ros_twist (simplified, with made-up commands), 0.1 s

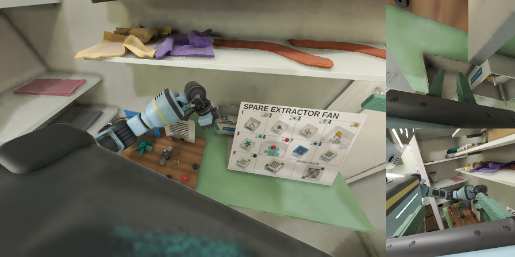R 295 -142 1306, 3 100 -7, 100 -2 5, 110. L 504 92 980, 7 -49 -87, 97 23 -5, 26. Base. Camera 115 32 1418, 61 27 -74, 41 -91 0

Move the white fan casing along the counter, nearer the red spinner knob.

right_twist: {linear: {x: 0.000, y: 0.000, z: 0.000}, angular: {x: 0.00, y: 0.00, z: 0.00}}
right_gripper: {position: 0.110}
left_twist: {linear: {x: 0.206, y: -0.032, z: -0.017}, angular: {x: 0.18, y: 0.05, z: 0.09}}
left_gripper: {position: 0.026}
cmd_vel: {linear: {x: 0.000, y: 0.000}, angular: {z: 0.00}}
